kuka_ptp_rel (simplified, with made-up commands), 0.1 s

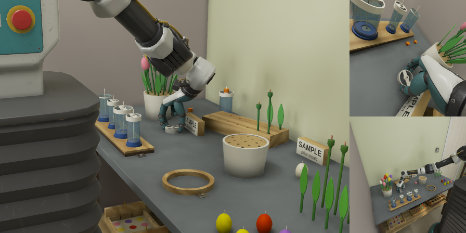R joints 25 46 44 75 -62 -67, 431 -580 15, -1 0 -100, 91 42 -1, 46, tips 15 15 124, 24 76 126, 6 77 125, -10 41 59, -21 40 54. Torso joints 443. Base. Camera -1003 97 523, 87 -41 -29, -43 -90 1

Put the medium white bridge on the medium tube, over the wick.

PTP_REL {A1 -1.52, A2 0.80, A3 2.75, A4 0.46, A5 -0.21, A6 1.92}
GRIP(31.7)
